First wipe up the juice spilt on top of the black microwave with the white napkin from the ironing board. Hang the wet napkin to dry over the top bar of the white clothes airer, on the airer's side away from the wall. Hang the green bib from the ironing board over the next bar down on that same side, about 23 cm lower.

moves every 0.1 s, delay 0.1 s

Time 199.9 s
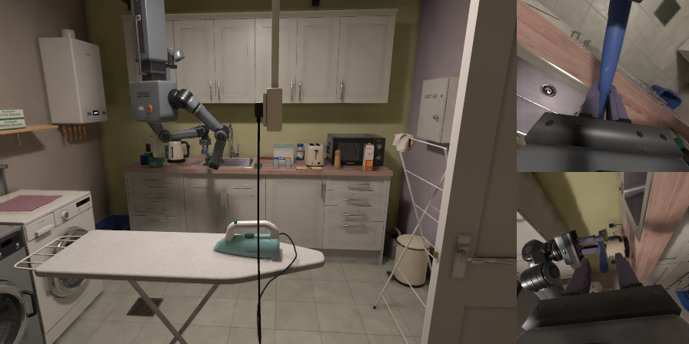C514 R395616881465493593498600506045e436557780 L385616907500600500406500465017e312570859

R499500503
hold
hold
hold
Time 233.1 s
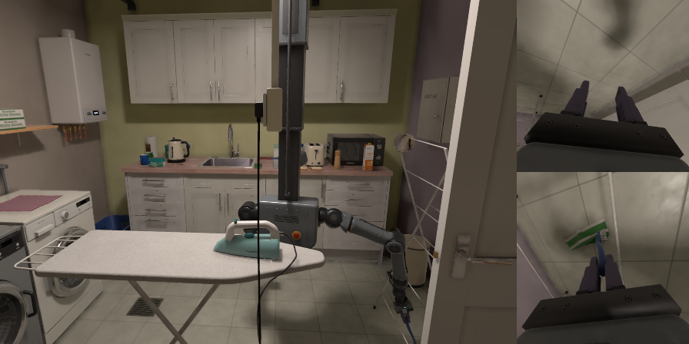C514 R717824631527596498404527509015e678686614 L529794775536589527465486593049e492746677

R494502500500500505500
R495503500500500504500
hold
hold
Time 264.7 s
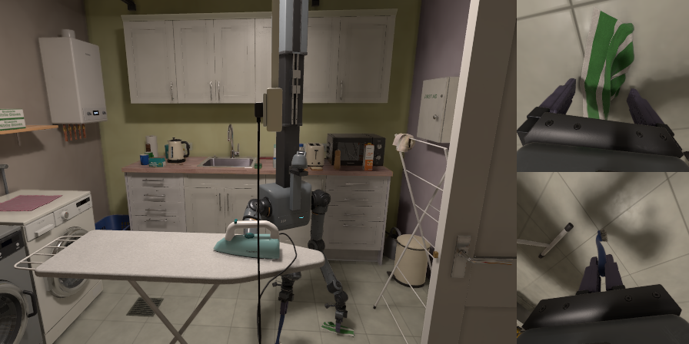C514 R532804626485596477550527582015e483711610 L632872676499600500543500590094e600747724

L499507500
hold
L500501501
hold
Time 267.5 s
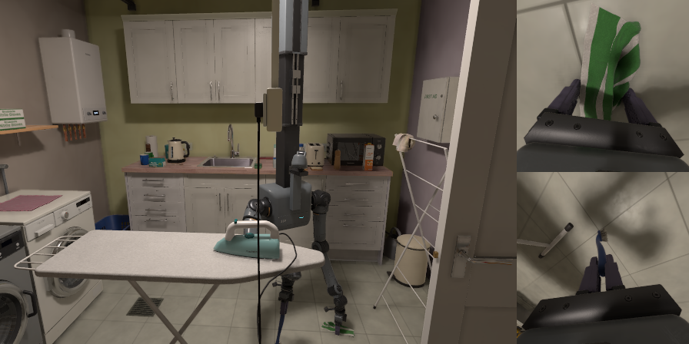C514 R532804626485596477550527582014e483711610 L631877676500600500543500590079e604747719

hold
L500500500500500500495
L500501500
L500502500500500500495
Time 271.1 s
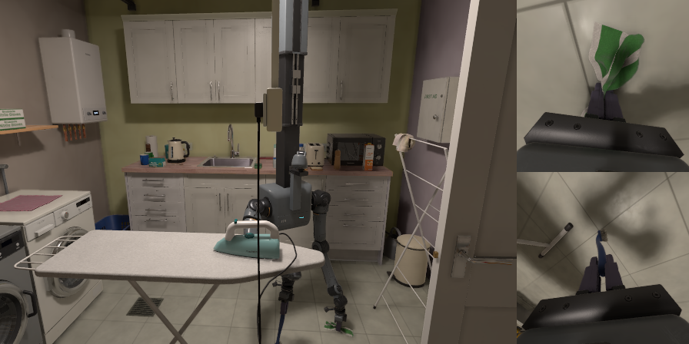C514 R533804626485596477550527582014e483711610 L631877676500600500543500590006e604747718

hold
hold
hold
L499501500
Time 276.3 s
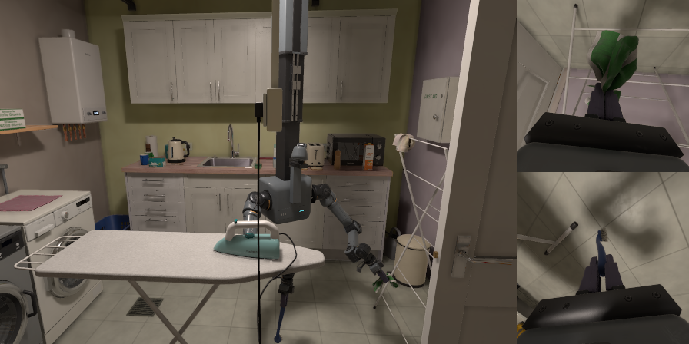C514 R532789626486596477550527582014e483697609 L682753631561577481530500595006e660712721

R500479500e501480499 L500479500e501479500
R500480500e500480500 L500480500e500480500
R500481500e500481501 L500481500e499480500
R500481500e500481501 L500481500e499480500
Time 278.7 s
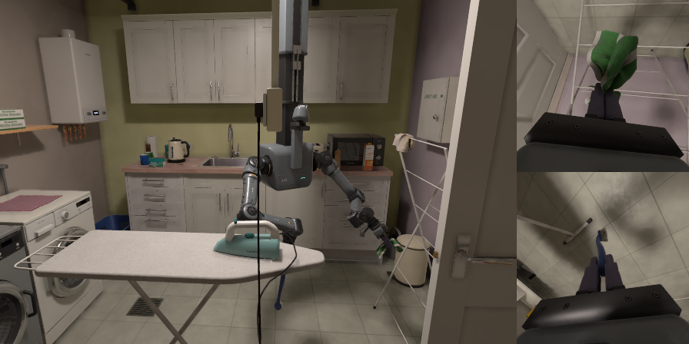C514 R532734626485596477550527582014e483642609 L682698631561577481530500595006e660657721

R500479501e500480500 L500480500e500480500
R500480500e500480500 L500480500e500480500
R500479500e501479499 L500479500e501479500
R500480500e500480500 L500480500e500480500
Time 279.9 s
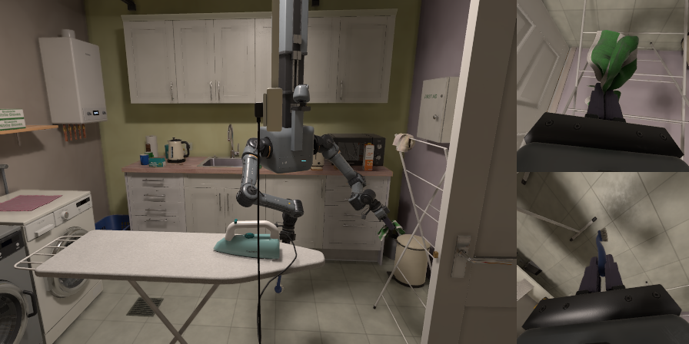C514 R532708626485596477550527582014e483616610 L682672631561577481530500595006e660631721

R500489500e500485501 L500489500e495488501
R500491500e500491500 L500492500e498492501
R500494500e500495500 L500495500e501495500
hold
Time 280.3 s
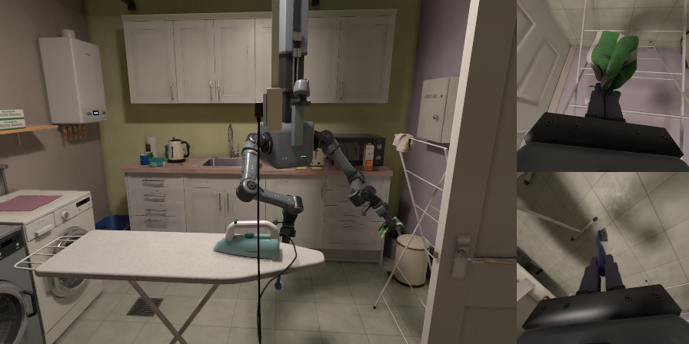C514 R532704626485596477550527582014e483611610 L682668631561577481530500595006e658627721

hold
hold
hold
hold
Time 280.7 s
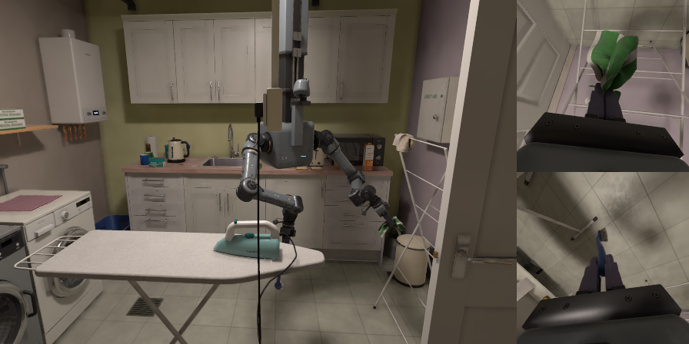C514 R532704626485596477550527582014e483611610 L682668631561577481530500595006e658627721

R500497500 L500497500
R500493500e500493500 L500493500e501493500
R500488499e500487500 L501488500e499488500
R500484499e500483500 L500484500e498484500
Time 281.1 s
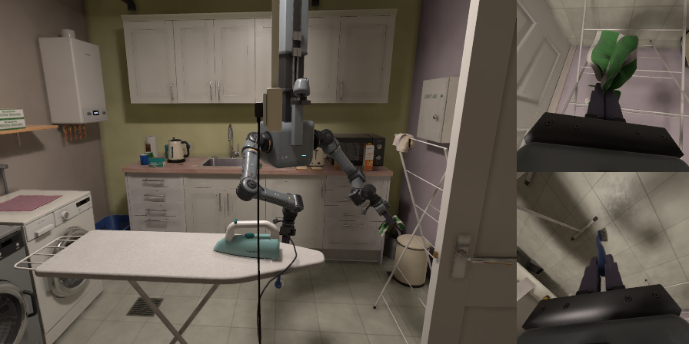C514 R532701626486596477550527582014e483608610 L682665631561577481530500595006e659624721

R500481500e500481500 L499481500e500481500
R500477500e500479500 L500477500e503477500
R500474500e500478499 L501475500e505475499
R500475500e501478499 L500476500e504476499
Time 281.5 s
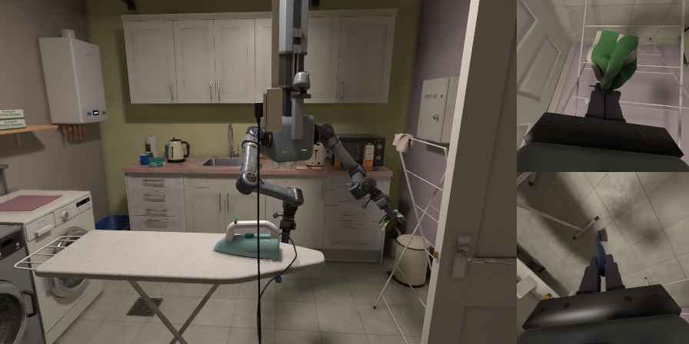C514 R532691626486596477550527582014e483599610 L682655631561577481530500595006e660614721

R500479500e501479500 L499479500e501478500
R500480500e500480500 L500480500e500480500
R500480500e500480500 L500479500e501480500
R500481500e500481500 L500480500e500480500
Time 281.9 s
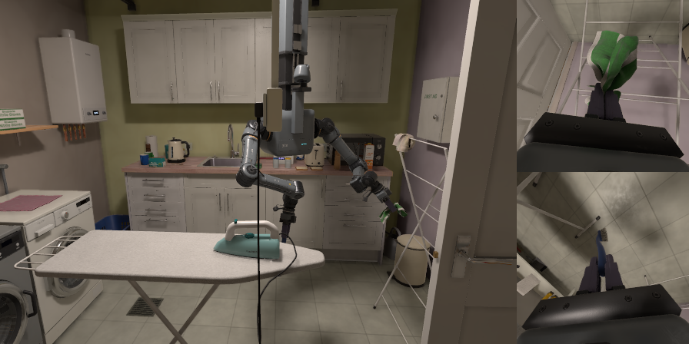C514 R532682626486596477550527582014e483590609 L682645631561577481530500595006e660605721

R500480500e500480500 L500480500e500480499
R500480500e500480500 L500481500e499481500
R500479500e501479499 L500480499e500480500
R500480500e500480500 L500480500e500480500
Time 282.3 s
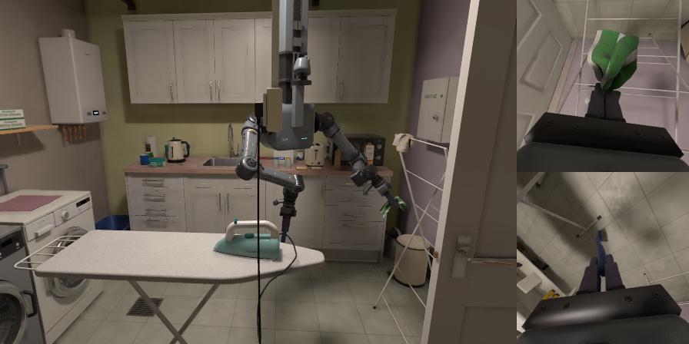C514 R532673626485596477550527582014e483580609 L682637631561577481530500595006e660596721

R500479500e500480500 L500479500e501479500
R500480500e500480500 L500480500e500480500
R500480500e500480500 L500480500e500480500
R500479500e501480500 L500480500e500479500
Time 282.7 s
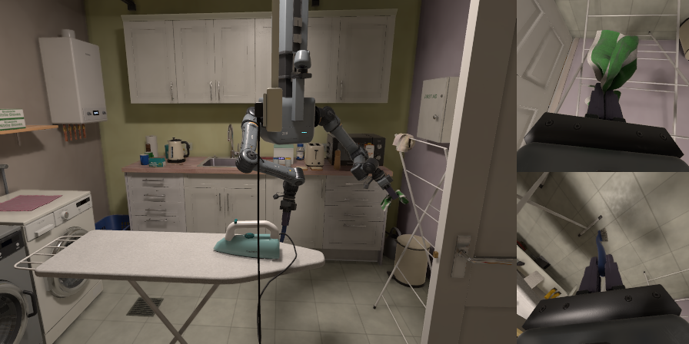C514 R532664626485596477550527582014e483572609 L682628631561577481530500595006e660587721

R500479500e500479500 L500479500e500479500
R500480500e500480500 L500480500e500480500
R500481500e500481500 L500481500e500481500
R500480500e500480500 L500480500e501480500
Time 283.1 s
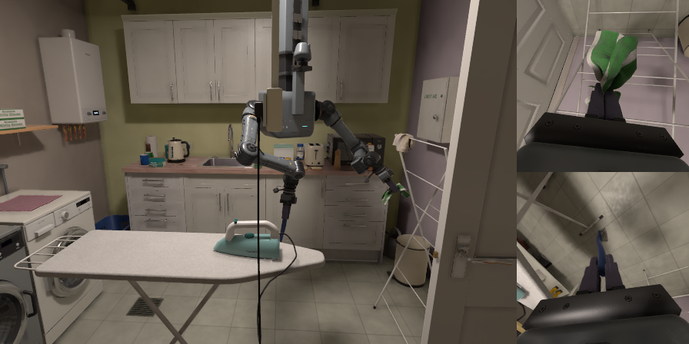C514 R532655626486596477550527582014e483563609 L682619631561577481530500595006e660578721

R500480500e500480500 L500480500e500480500
R500480500e500480500 L500480500e499480500
R500480500e500480500 L500480500e500480500
R500480500e500480500 L500481500e500480500
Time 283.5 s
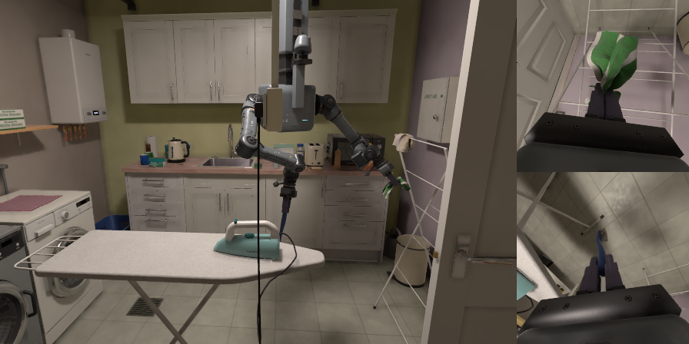C514 R532646626485596477550527582014e483554609 L682610631561577481530500595006e660569721

R500483500e500481501 L500484500e496483500
R500489500e500484501 L500488500e493488501
R500494500e500491501 L500493500e496493501
R500497500
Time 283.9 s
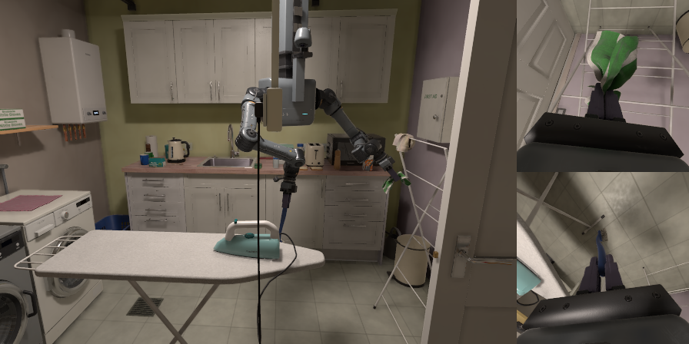C514 R532640626485596477550527582014e483547610 L682604631561577481530500595006e658563721

hold
hold
hold
hold
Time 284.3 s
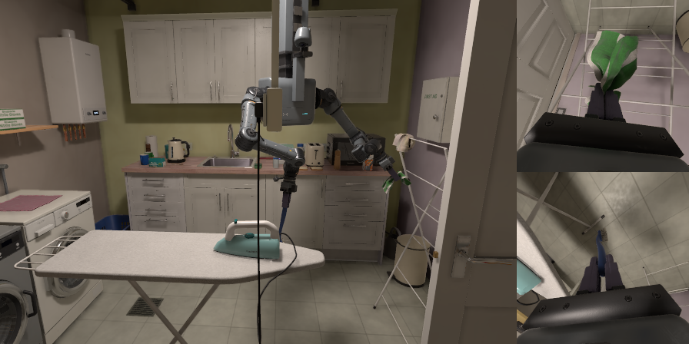C514 R532640626485596477550527582014e483547610 L682604631561577481530500595006e658563721

L506498497500499499500
L513495494499499498500
L523491489499498497500
L531489486499498496500
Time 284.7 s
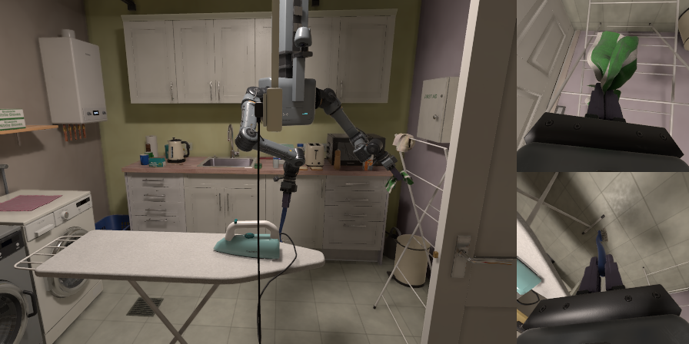C514 R532640626485596477550527582014e483547610 L688602628564575482528500596006e657564719

L537485483498498494500
L538486484498497494500
L537489486499497495500
L535493489499498496500
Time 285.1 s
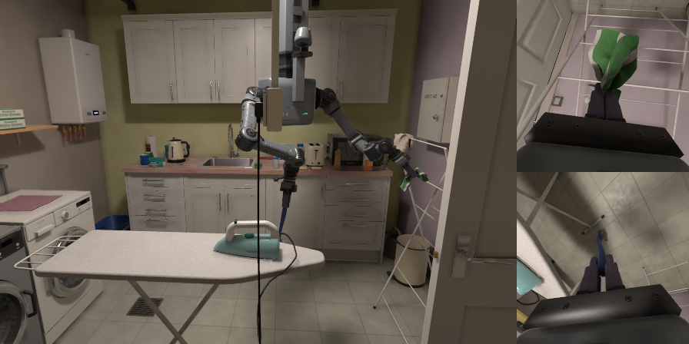C514 R532640626485596477550527582014e483547610 L704597621570569483524500597006e653566712

L533497493499498497500
L532500497499498498500
L531501498499498498500
L530502498
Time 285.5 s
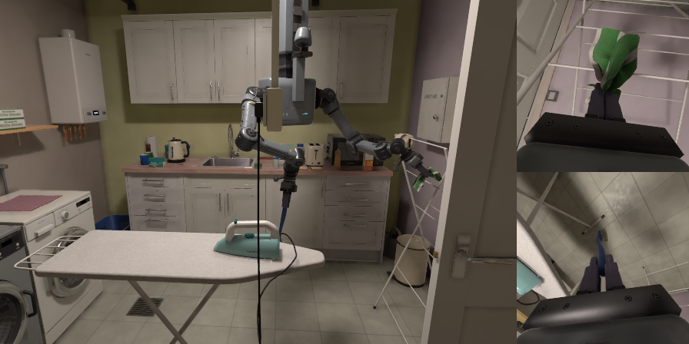C514 R532640626485596477550527582014e483547610 L718596619573567484521500598006e650567707

L527504498500499499500
L523506498500498500500
L515510499500499501500
L509512499500500502500
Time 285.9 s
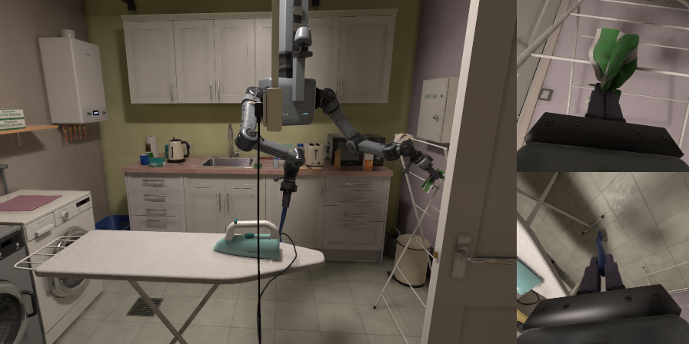C514 R532640626485596477550527582014e483547610 L728599618573567486519500598006e648566703

L506514500500500503500
L505514500500500503500
L505514500501500503500
L504513499501500503500
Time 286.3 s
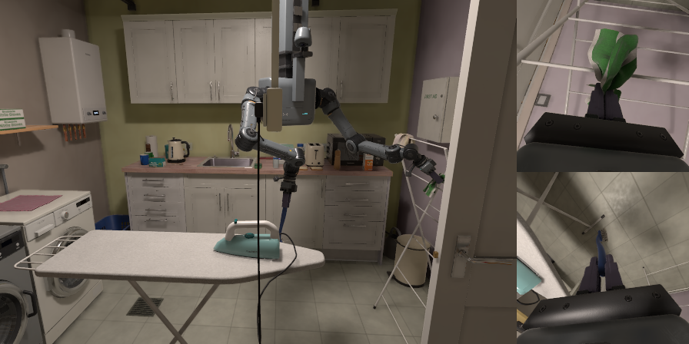C514 R532640626485596477550527582014e483547610 L731606618570570486519500598006e647565700

L503509499
L502505500500500501500
L501503501
L500501500
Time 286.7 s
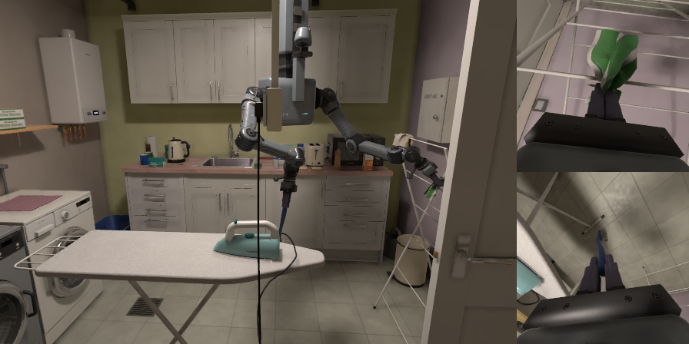C514 R532640626485596477550527582014e483547610 L732609617568572487519500598006e646565699

hold
hold
hold
hold
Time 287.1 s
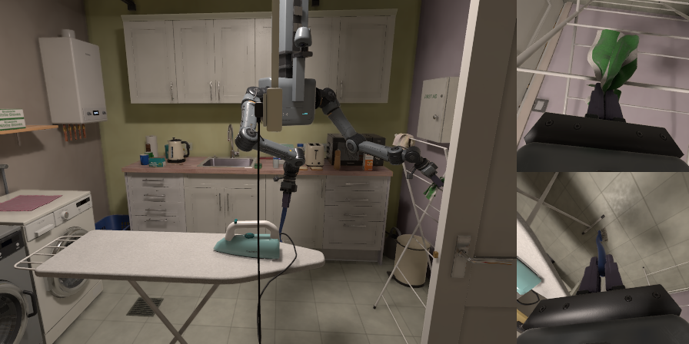C514 R532640626485596477550527582014e483547610 L732609617568572487519500598006e646565698

hold
hold
L500500500500500500540
L500500500500500500540
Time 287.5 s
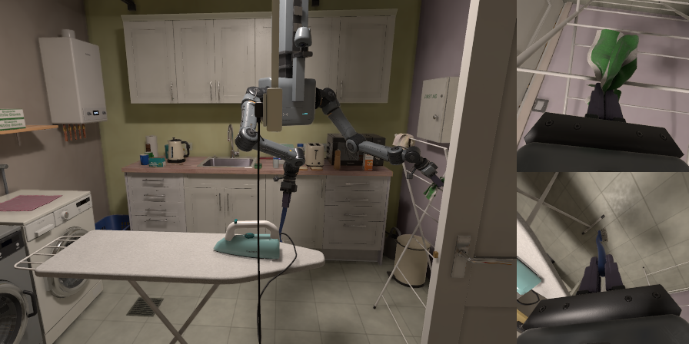C514 R532640626485596477550527582014e483547610 L732609617568572487519500598006e646565699

L500500500500500500540
L500500500500500500540
L500500500500500500540
L500500500500500500540
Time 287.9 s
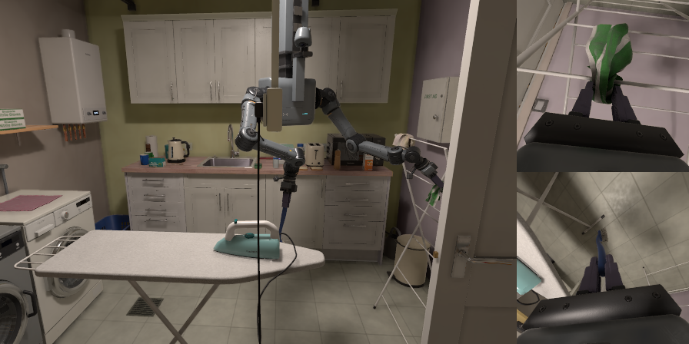C514 R532640626485596477550527582014e483547610 L732609617568572487519500598046e646565699

L500500500500500500540
L500500500500500500533
hold
hold
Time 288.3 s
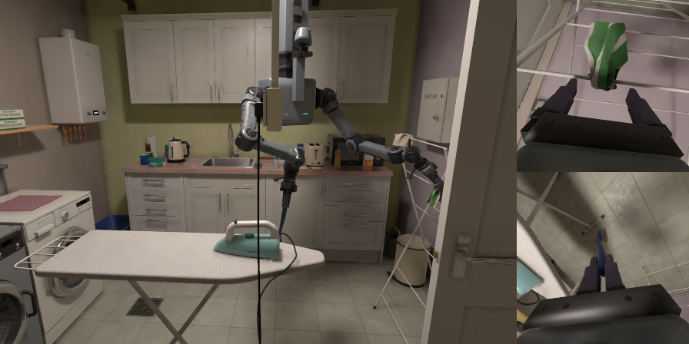C514 R532640626485596477550527582014e483547610 L732609617568572487519500598094e646565699

hold
hold
hold
hold
